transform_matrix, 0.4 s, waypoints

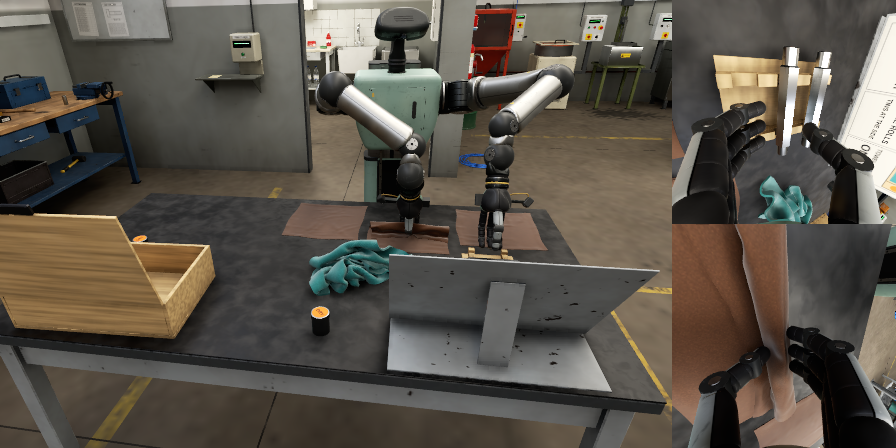R 466 32 33, -46 7 -89, -88 11 47, 20, tips 0 -25 145, 23 12 148, 0 12 148, -23 12 148. L 665 234 79, 44 -5 -89, 89 -9 45, 42, tips 0 31 145, 23 -29 147, 0 -29 147, -23 -29 146. Base. Camera 1679 -106 666, -88 -7 -46, -6 100 -3
right matrix: -0.128 -0.879 -0.460 0.466 -0.992 0.106 0.072 0.032 -0.014 0.465 -0.885 0.033; gripper: 0.020; thumb: 0.000 -0.025 0.145; index: 0.023 0.012 0.148; middle: 0.000 0.012 0.148; ring: -0.023 0.012 0.148
left matrix: 0.101 0.891 0.444 0.665 0.995 -0.087 -0.052 0.234 -0.008 0.447 -0.895 0.079; gripper: 0.042; thumb: 0.000 0.031 0.145; index: 0.023 -0.029 0.147; middle: 0.000 -0.029 0.147; ring: -0.023 -0.029 0.146
base: 0.000 0.000 0.000

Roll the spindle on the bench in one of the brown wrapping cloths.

right matrix: -0.126 -0.878 -0.463 0.464 -0.992 0.107 0.066 0.031 -0.008 0.467 -0.884 0.027; gripper: 0.005; thumb: 0.000 -0.017 0.144; index: 0.023 0.005 0.146; middle: 0.000 0.004 0.146; ring: -0.023 0.005 0.146
left matrix: 0.101 0.891 0.443 0.665 0.995 -0.087 -0.052 0.234 -0.008 0.446 -0.895 0.079
